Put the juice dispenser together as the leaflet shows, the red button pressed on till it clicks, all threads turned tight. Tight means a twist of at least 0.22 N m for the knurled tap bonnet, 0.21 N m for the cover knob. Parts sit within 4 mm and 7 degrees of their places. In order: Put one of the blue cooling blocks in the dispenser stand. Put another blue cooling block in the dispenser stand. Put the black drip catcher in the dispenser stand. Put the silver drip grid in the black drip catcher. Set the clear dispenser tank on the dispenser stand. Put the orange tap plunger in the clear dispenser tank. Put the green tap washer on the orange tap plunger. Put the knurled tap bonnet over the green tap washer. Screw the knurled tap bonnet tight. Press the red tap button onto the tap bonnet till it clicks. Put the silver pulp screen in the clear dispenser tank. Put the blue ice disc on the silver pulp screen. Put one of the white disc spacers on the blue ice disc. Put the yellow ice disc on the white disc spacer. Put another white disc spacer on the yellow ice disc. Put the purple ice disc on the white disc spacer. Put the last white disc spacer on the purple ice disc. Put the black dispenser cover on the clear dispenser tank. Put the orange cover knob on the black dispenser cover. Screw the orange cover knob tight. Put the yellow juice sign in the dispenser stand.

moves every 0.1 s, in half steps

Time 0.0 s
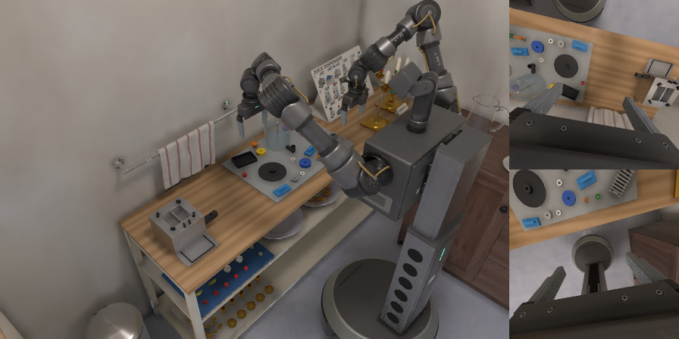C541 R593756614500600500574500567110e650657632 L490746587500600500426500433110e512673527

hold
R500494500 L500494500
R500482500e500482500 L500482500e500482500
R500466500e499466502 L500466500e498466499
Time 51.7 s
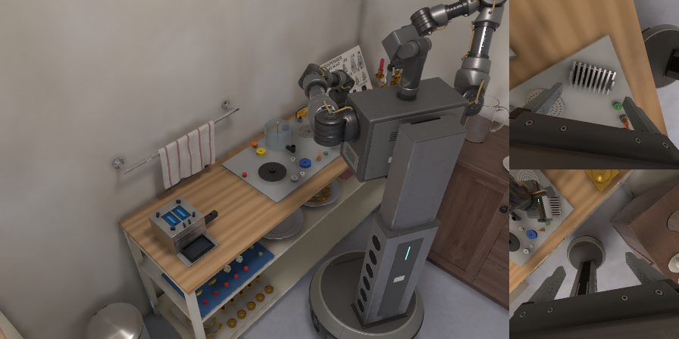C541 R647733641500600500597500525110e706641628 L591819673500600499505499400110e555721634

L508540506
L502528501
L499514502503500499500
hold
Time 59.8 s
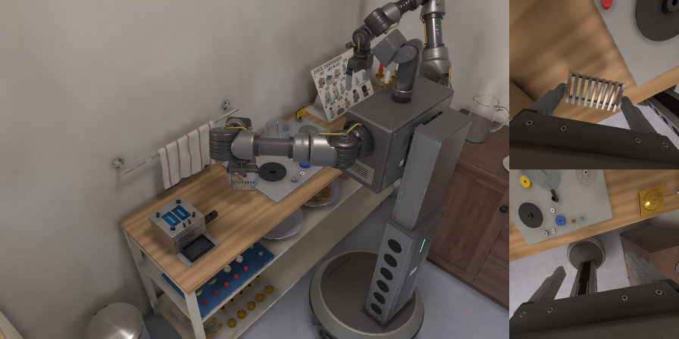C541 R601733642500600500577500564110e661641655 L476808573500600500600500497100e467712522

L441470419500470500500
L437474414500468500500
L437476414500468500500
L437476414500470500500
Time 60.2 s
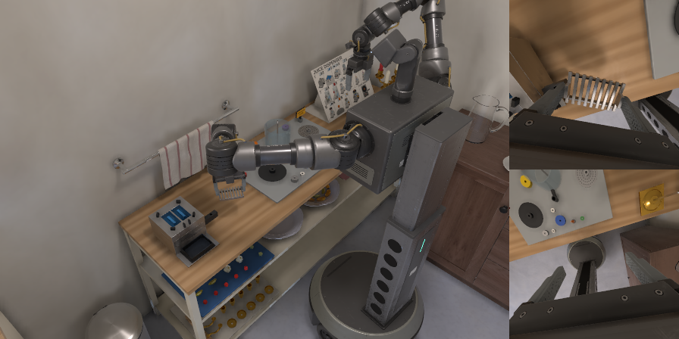C541 R601733642500600500577500564110e661641655 L464803558500600500599500517100e466710502

L437476414499470502500e512488424
L437476414499468502500
L439476415500468500500
L437476414500468500500
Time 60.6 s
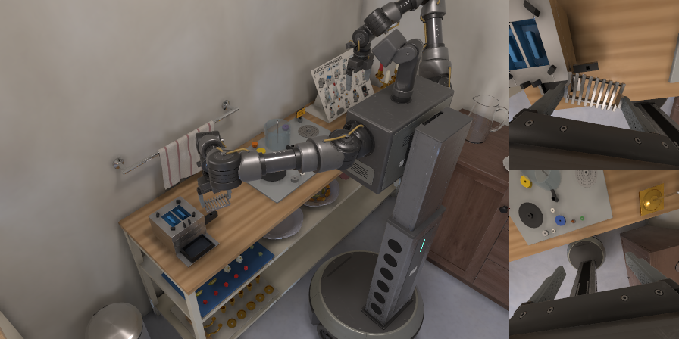C541 R601733642500600500577500564110e661641655 L449797537500600500591500542100e469709486

L437476414497470501500
L436476416499470502500
L441478422499470502500
L447482428500472500500
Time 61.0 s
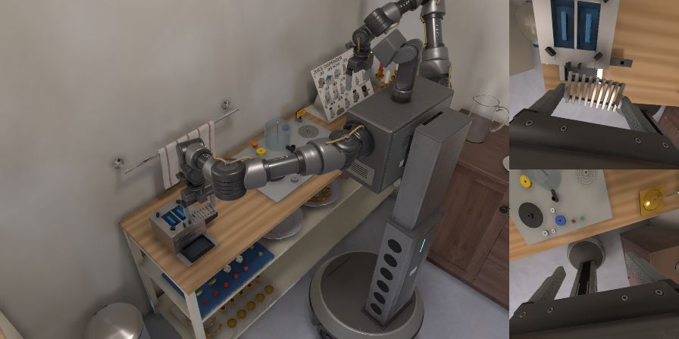C541 R601733642500600500577500564110e661641655 L438793522500600500581500559100e473709476

L457496442500478500500
L469514457499484502500
L484524477
L494522491
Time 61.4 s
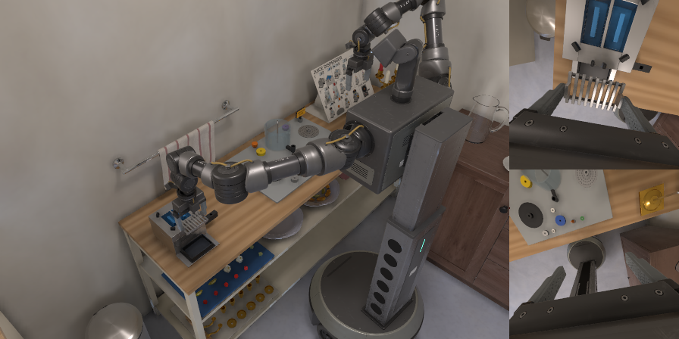C541 R601733642500600500577500564110e661641655 L431796512500600500573500568100e474710474

L498512499500500500500
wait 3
L502500501
hold
hold
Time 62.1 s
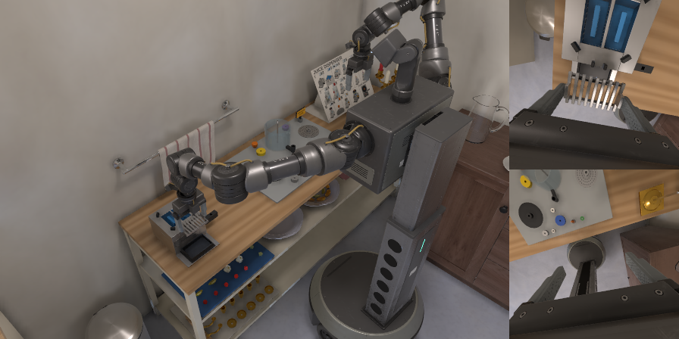C541 R601733642500600500577500564110e661641655 L430797512500600500573500568100e473711474

hold
hold
L500522500
L501550498
L501574498500498500500e496514514
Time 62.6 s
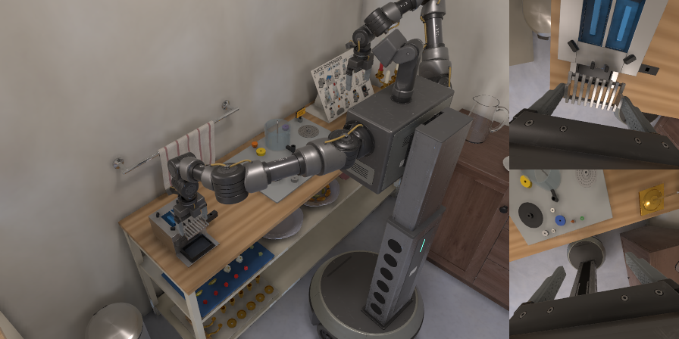C541 R601733642500600500577500564110e661641655 L431804512500600500573500568100e473712475

L501588498
L500586500
L500576500
L498556503
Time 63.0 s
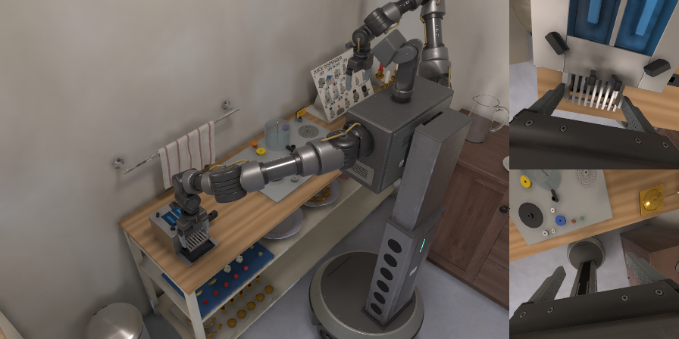C541 R601733642500600500577500564110e661641655 L430821512500600500573500569100e471717480

L497542505
L497526505
L499518502
L500514500
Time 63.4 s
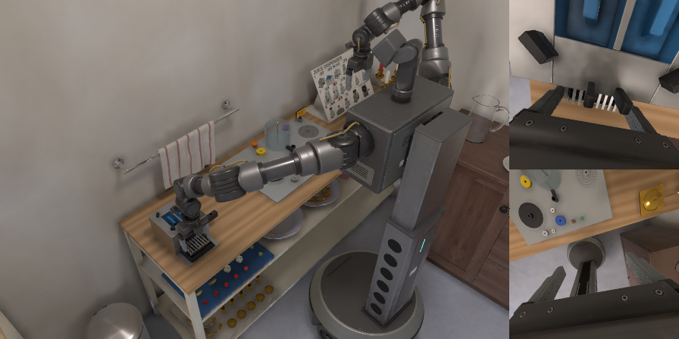C541 R601733642500600500577500564110e661641655 L430827513500600500573500569100e470721484

L501512498
L500506500
hold
hold
hold
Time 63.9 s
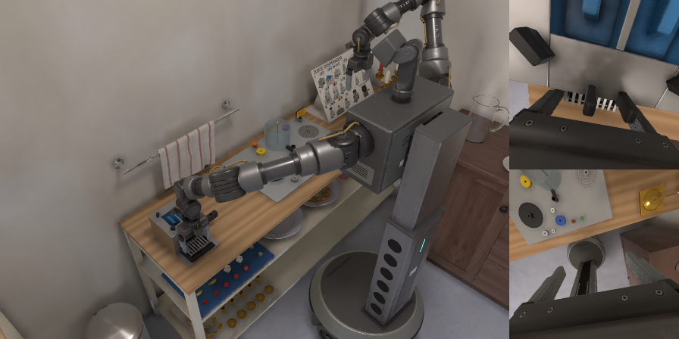C541 R601733642500600500577500564110e661641655 L430828513500600500573500569100e470722484

L502506501
L502514501
L500516500
L498510499
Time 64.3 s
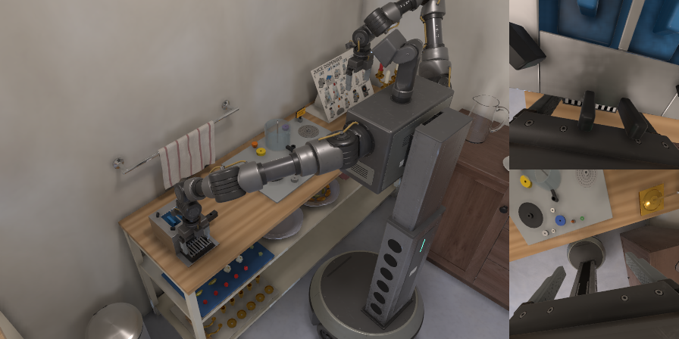C541 R601733642500600500577500564110e661641655 L430831513500600500573500569100e470723485

L501504498
hold
hold
hold
L500500500500500500510
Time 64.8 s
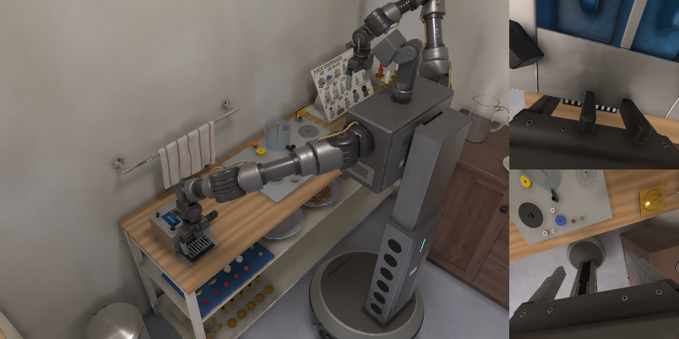C541 R601733642500600500577500564110e661641655 L430831513500600500573500569100e470723485

L500500500500500500509
hold
hold
L500496500
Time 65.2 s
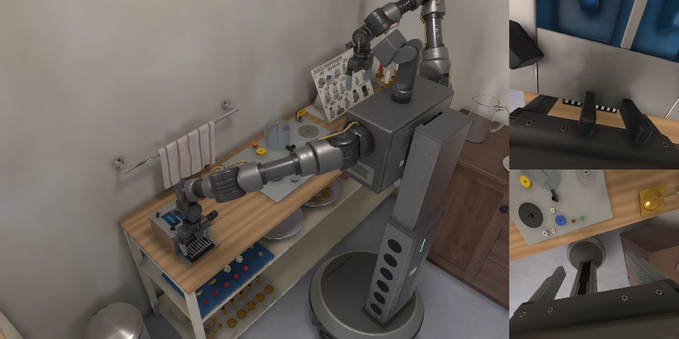C541 R601733642500600500577500564110e661641655 L430831513500600500573500569109e470723485

L500476500
L500452500
L500424500
L502406504500498500500
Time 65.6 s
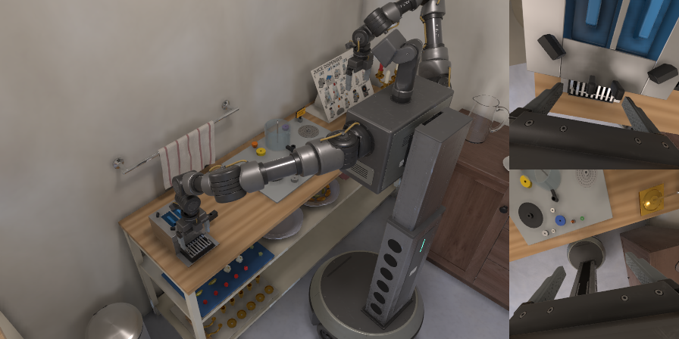C541 R601733642500600500577500564110e661641655 L430819513500600500573500569109e471719481

L507400514500494500500
L514406529498488499500
L526430554498478499500e498470511
L539456579500468500495
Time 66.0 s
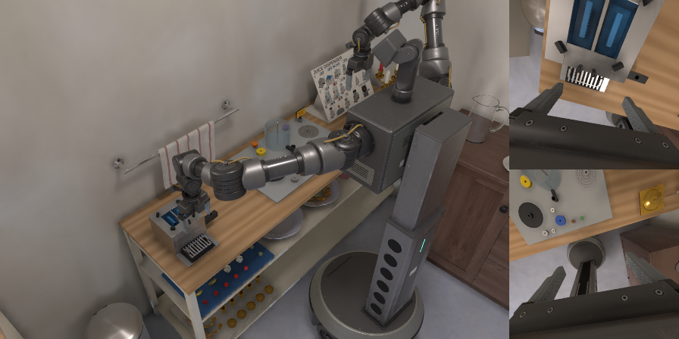C541 R601733642500600500577500564110e661641655 L434802521499600500564500577109e472712478

L547488592500464500500
L548510593499462497500
L546522593499462497500
L545524595500462500495
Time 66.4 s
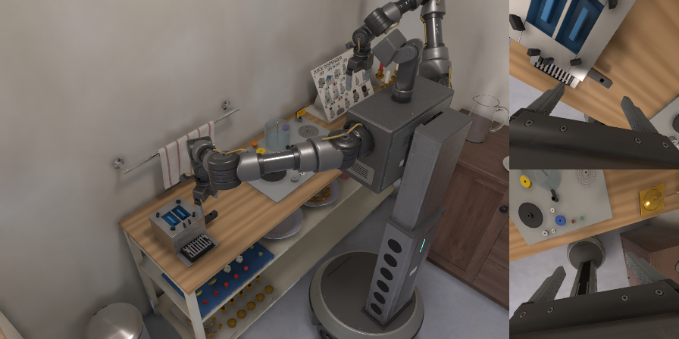C541 R601733642500600500577500564110e661641655 L443804539500600500543500590104e469712489

L547524592500462500500
Re500502500 L547522592500462500495e490508573
L543522587502464501500e493508572
L539520579502468501495
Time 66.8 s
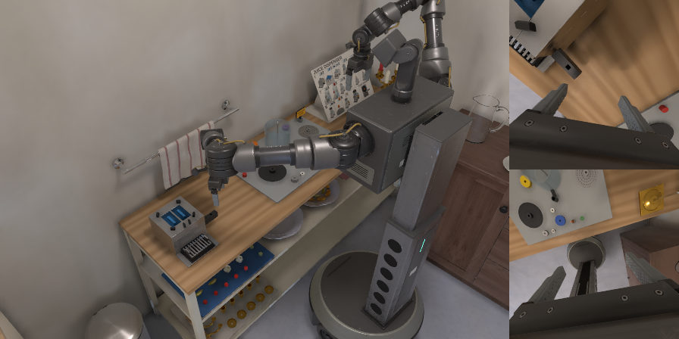C541 R601733642500600500577500564110e661641655 L453809560499600500514500599089e466714505

L533518566501472498500
L526514554501478498495
L519510537500484500500
L512504522500490500495
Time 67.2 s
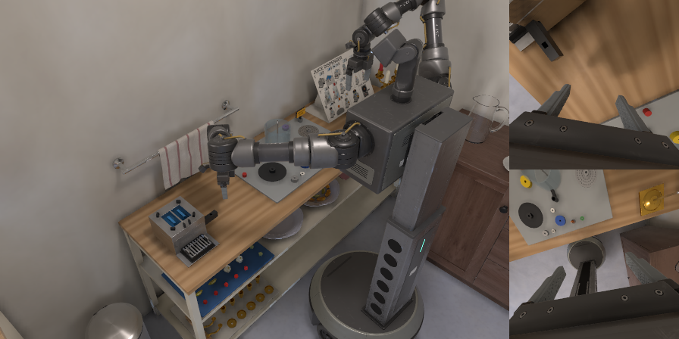C541 R601733642500600500577500564110e661641655 L458812570500600500499500600079e466717515

hold
L502500504500500500495
L500500500
L500500500500500500495
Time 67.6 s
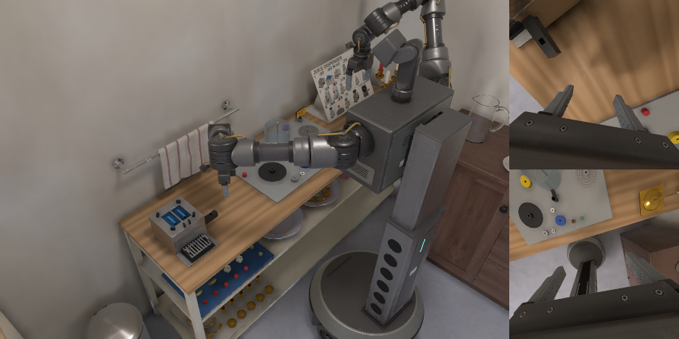C541 R601733642500600500577500564110e661641655 L459812571500600499499501600069e466718517

hold
L500500500500500500495
B500500493
L501500498500500500495 B500500478
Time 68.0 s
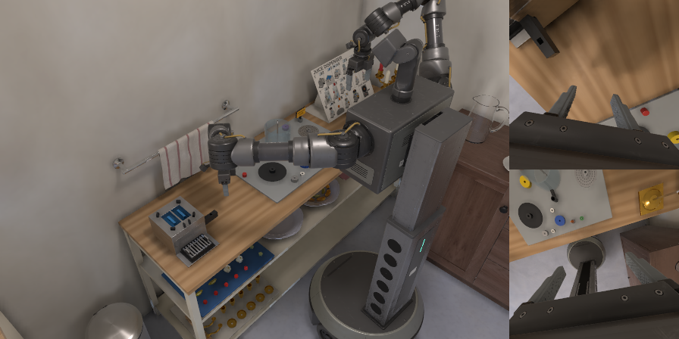C541 R602733642500600500578500563110e662641655 L459812573500600500500500600059e466718518

R502500501 L502498501 B500500459
L504498505500500500495 B500500445
B500500437
R506500502 L502498504500502500495 B500500436
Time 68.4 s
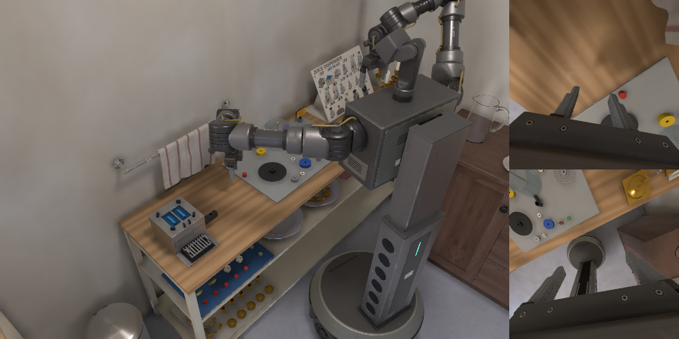C541 R620733645500600500587500549110e679641648 L467812600500600500516500599049e465718541

B500500439
L498500499502500501495 B500500449
L499500497 B500500465
R496500499 L498500496500498500495 B500500482
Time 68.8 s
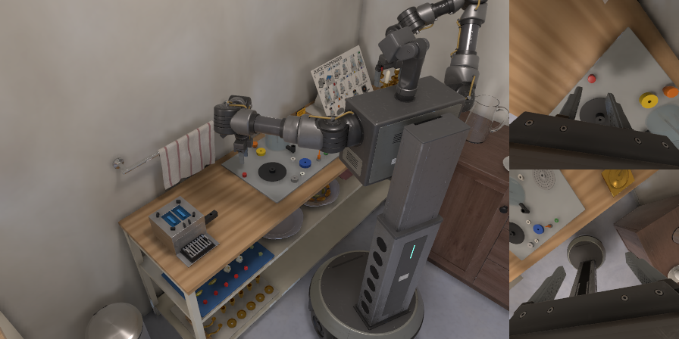C541 R635733644500600500593500537110e695641638 L477812620500600500530500595039e467718565

hold
L495502497500500500495
hold
L501500498500500500495
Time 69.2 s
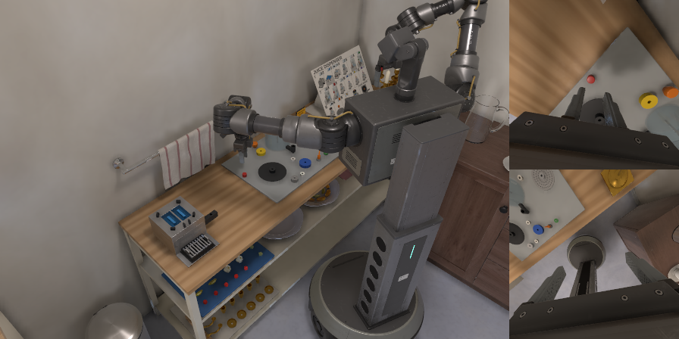C541 R634733643500600500593500537110e696641638 L476812620500600500530500595029e467718566

hold
L502498501500500500496
hold
hold
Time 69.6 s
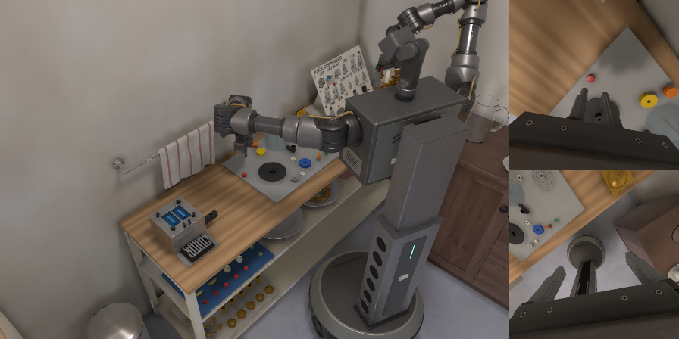C541 R635733644500600500593500537110e695641638 L477812620500600500530500595025e467718566

hold
hold
L512494518500492500500
L528486538500484500500
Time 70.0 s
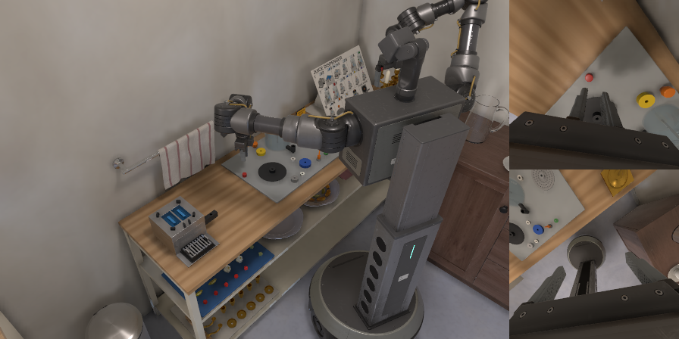C541 R635733643500600500593500537110e695641638 L478811622500600500526500597025e468718567

L543478558500478500500
L551474571500472500500e533478573
L557472580500468500500e545470581
L558470582500468500500e551468582
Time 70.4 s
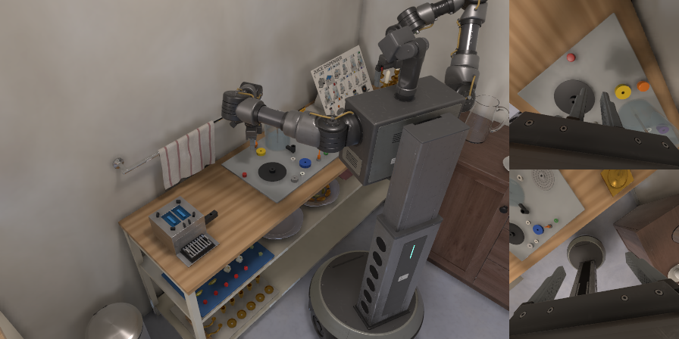C541 R635733644500600500593500537110e695641638 L489806638500600500505500600025e474714581

L558470582500466500500e557474580
L557472580499466502500e561478577
L559470581500468500500e568478575
L558470582500468500500e570484571
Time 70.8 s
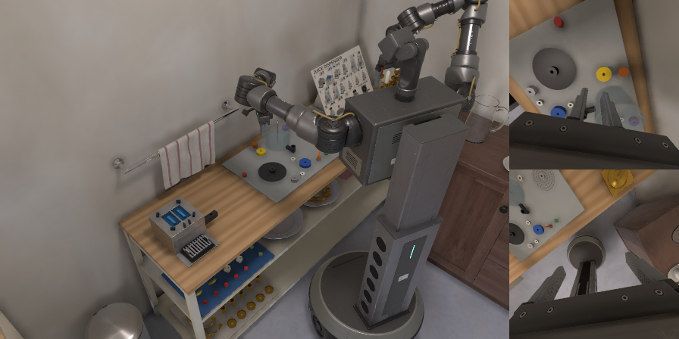C541 R635733644500600500593500537110e696641637 L502800655500600500481500598025e488709598

L556472581500468500500e577490569
L557472580500468500500e584486566
L555474576502470501500e591486561
L548478568502472501500
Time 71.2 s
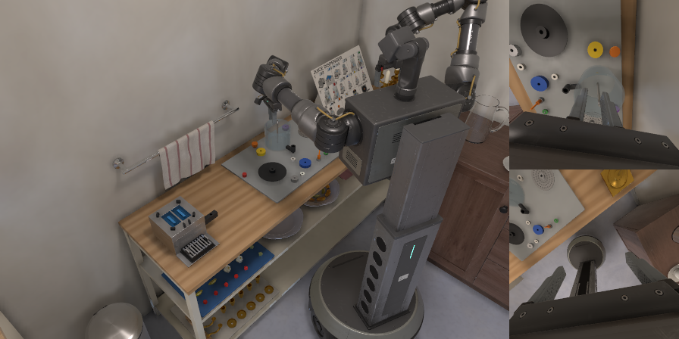C541 R635733644500600500593500537110e695641638 L513794671500600500459500591025e506706612

L536496553500478500500
L528514538500484500500
L514524519
L503520509
